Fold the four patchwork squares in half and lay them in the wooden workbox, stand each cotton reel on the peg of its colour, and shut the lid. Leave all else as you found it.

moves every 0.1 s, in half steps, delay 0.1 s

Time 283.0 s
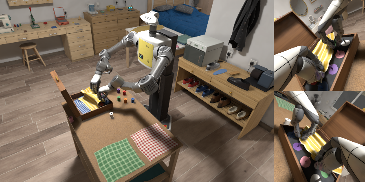C536 R412742581495599487459486410004t517541635i525561635m507561635r489562631e418709698 L430742556486599500599514502005t517460634i524440635m507439635r489439632e522666498

R493498495 L492498494
R493498495 L492498494
R493498495 L492498494
R493498495 L493498495
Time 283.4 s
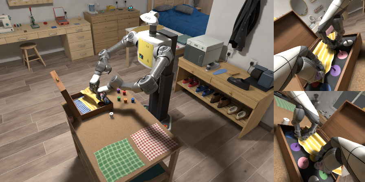C536 R410742580495599488459487410004t517541635i525561635m507561635r489562631e418709697 L428742554486599500599514503005t517460634i524440635m507439635r489439632e521665498

R495498494 L493498495e491492503
R495498494 L492498494
R493498495 L492498494
R491500496 L492498494
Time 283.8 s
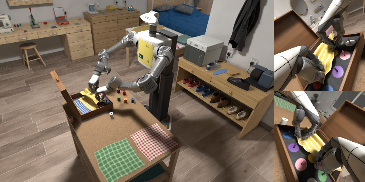C536 R409742578495599487459486410004t517541635i525561635m507561635r489562631e417708696 L426742553486599499599514502005t517460634i524440635m507439635r489439632e520664498

R492500494 L492498494
R493498495 L492498494
R493498495e495492494 L492498494
R493498495e495492494 L492498494
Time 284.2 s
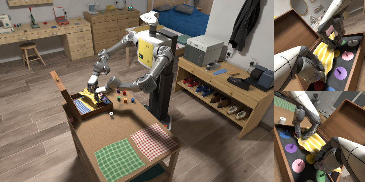C536 R407742577495599487459487410004t517541635i525560635m507561635r489562631e417708695 L424742552486599500599514502005t517460634i524440635m507439635r489439632e520664498

R493498495e496494492 L492498494
R493498495 L493498493
R492498494 L493498493
R493498495 L493498495
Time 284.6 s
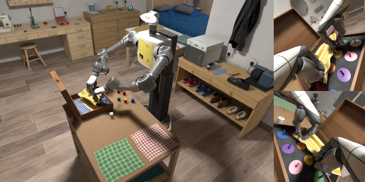C536 R405742576495599488459487410004t517541635i525561635m507561635r489562631e416706694 L422742550486599499599514502005t517460634i524440635m507439635r489439632e519663499

R495498497 L495498497
hold
hold
hold
R507492505t500497500i500502500m500502500r500502500 L502490501
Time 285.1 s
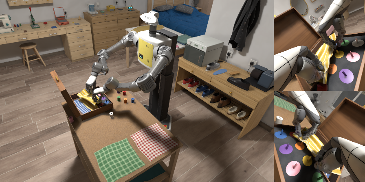C536 R404742575495599487459486410004t517541635i525561635m507561635r489562631e415706693 L421742549486599500599514502005t517460634i524440635m507439635r489439632e518663499

R510484507t499494500i500506500m500506500r500505500 L502480501
R510472507t499491499i500509500m500509500r500509500 L502468501
R509464504500502500500t498490499i500510500m500511500r500510500 L506458499500498500500
R506456499503504499500t498489500i500511500m500511500r500511500 L515450493500494500500
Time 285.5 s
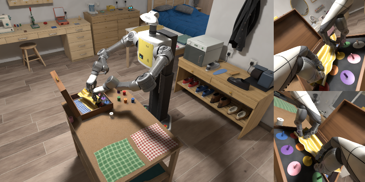C536 R405741576495599487459486410011t516537635i525564635m507564635r489565631e415705694 L421740549486599500599514503005t517460634i524440635m507439635r489439632e519661499

R502454494503506499500t498489500i500511500m500511500r500511500 L525448485500492500500e514454490
R496458488506510499500t498489500i500511500m500510500r500511500 L534454479500488500500e523458487
R495464482507510497500 L541460475501488498500
R493472475509512494500 L550470473503488499500
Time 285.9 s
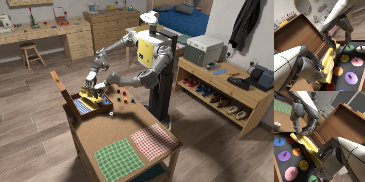C536 R405732576495599489456488411038t514524634i525578635m507579635r489579631e412701690 L424730547486599499599514507005t517460634i524440635m507439635r489439632e523652496

R490478469511512495500 L553476473503490502500
R490486462512512493500 L557484474505490503500
R488488458512512493500 L559486475505490503500
R486490457512512493500 L559490475505490503500
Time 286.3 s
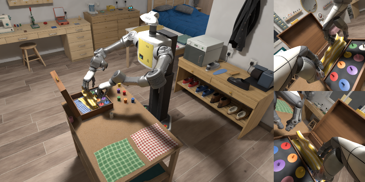C536 R403727569499600497447497415049t513518634i525584635m507583635r489584631e410697679 L435724541484599500597515517005t517460634i524440635m507439635r489439632e535650492

R487492455512512493500e499472431 L557490476505492503500
R489498456512512493500 L559490477505490503500
R491504457512512493500 L560490480505490503500
R491512460510512492500 L552494485504490501500e552492495
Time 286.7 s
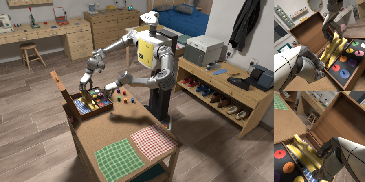C536 R400726561504600505441506420049t513518634i525584635m507583635r489584631e409692664 L446722536482598502596517523005t517460634i524440635m507439635r489439632e549650489

R492514466507510493500 L544494489503492499500e540490498
R494512474505506496500 L532496493503494499500e530490499
R497508483502504497500 L524498497503496499500
R498502492 L513496499
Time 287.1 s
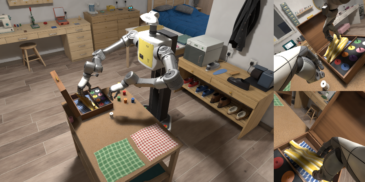C536 R398729552511599513435517425049t513518634i525584635m507583635r489584631e411690653 L457721532480598504594517530005t517460634i524440635m507439635r489439632e560648489

R500500500500502500500 L506498502500498500500
L501498503
R501498503
hold
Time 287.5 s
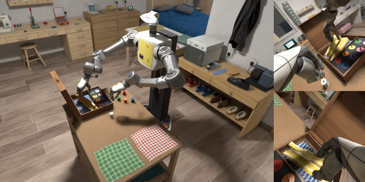C536 R398729551512598513434518427049t513518634i525584635m507583635r489584631e412690651 L458721532480598505593517532005t517460634i524440635m507439635r489439632e561648489

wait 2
R501498506 L499500504
hold
R499498504
hold
